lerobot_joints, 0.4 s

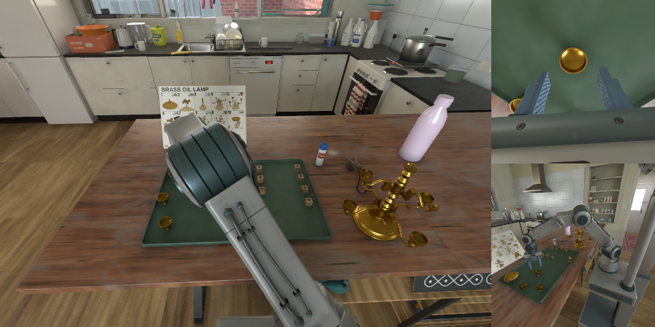R joints -52 39 -28 83 20 62 58, 541 324 988, 0 0 -100, -61 -79 0, 56. Torso joints 521. Base. Camera 8 150 1542, 76 0 -65, -1 -100 0
{"j1.pos": -51.7, "j2.pos": 39.3, "j3.pos": -27.7, "j4.pos": 83.4, "j5.pos": 19.6, "j6.pos": 61.8, "j7.pos": 58.0, "grip.pos": 51, "t1.pos": 521.2, "forward.pos": 0.0, "left.pos": 0.0, "turn_left.pos": 0.0}

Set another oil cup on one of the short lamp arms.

{"j1.pos": -51.1, "j2.pos": 41.9, "j3.pos": -26.4, "j4.pos": 85.7, "j5.pos": 20.9, "j6.pos": 56.9, "j7.pos": 56.9, "grip.pos": 51, "t1.pos": 521.2, "forward.pos": 0.0, "left.pos": 0.0, "turn_left.pos": 0.0}
